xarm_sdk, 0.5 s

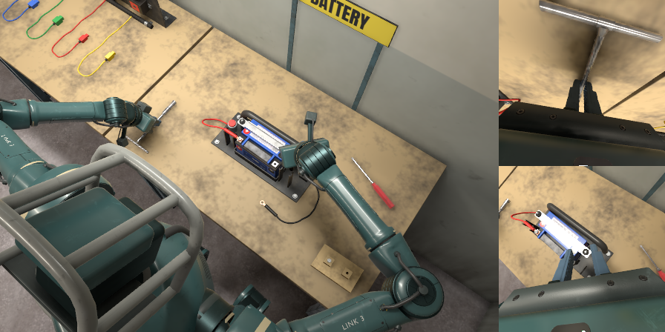R 511 -26 963, 37 43 -82, 76 -65 0, 32. L 392 428 796, 44 1 -90, -1 100 1, 9. Base. Camera 115 -216 1861, 29 26 -92, 61 -79 -4
right.set_servo_cartesian([511.1, -25.5, 963.2, 179.9, -34.7, 49.9])
right.set_gripper_position(248)
left.set_servo_cartesian([392.2, 428.3, 795.6, 179.3, 26.1, -179.9])
left.set_gripper_position(73)
base.move(0.0, 0.0, 0.0)

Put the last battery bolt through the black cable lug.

right.set_servo_cartesian([508.8, -31.0, 961.2, 179.9, -34.7, 49.9])
left.set_servo_cartesian([392.3, 428.1, 799.9, 179.4, 26.2, -179.9])
left.set_gripper_position(186)
base.move(0.2, 0.0, 0.0)
